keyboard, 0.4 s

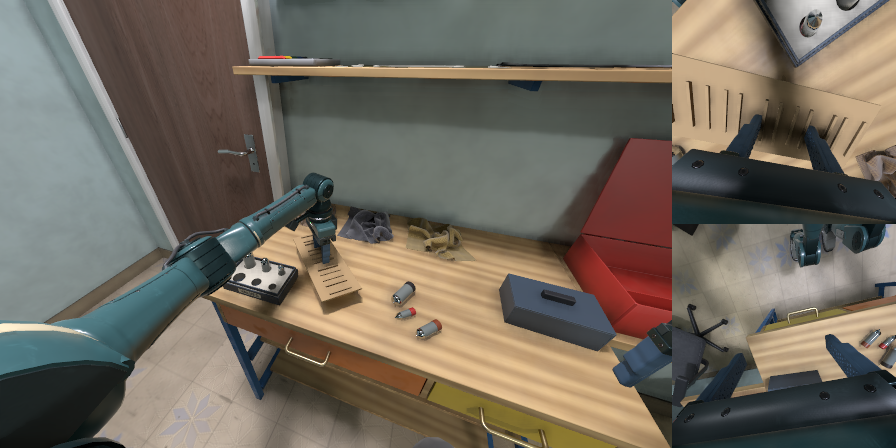R 411 314 115, 0 100 0, -94 0 34, 110. L -43 463 531, 0 100 0, -40 0 92, 60. Base. Head 20 34. Camera 1312, 0 57 83, 100 0 0

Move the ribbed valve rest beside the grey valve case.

L> a13 f2 w13 q14 x5
